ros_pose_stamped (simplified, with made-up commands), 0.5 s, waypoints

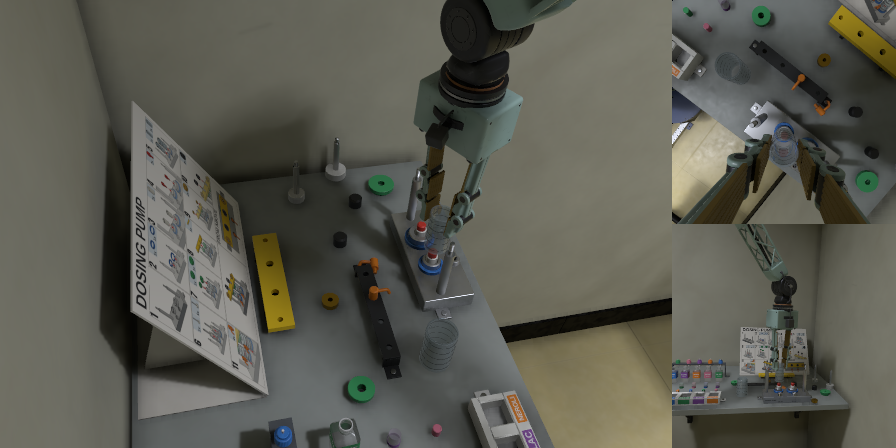R 310 -690 162, 0 0 -100, 49 -87 0, 39. Base. Camera 658 -42 885, -18 -66 -73, -98 22 4
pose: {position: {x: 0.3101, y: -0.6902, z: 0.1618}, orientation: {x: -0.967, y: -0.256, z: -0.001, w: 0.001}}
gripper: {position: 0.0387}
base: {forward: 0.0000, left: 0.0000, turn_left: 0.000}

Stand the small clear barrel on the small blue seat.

pose: {position: {x: 0.3122, y: -0.6892, z: 0.1473}, orientation: {x: -0.967, y: -0.255, z: 0.001, w: 0.000}}
gripper: {position: 0.0344}
base: {forward: -0.0004, left: 0.0000, turn_left: 0.000}
